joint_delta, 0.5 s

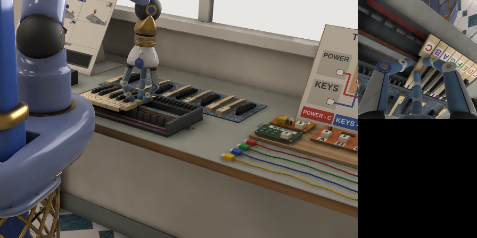R joints -17 30 -47 129 33 41 -130, 357 -132 61, -9 3 -100, 25 97 1, 28, tips 0 -22 146, 20 10 147, -18 10 146. Torso joints 515. Base. Camera -1140 -750 611, 89 29 -35, 33 -94 5

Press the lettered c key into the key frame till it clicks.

R471477474500462518535502t500500500i499502500m498502502 B500500500
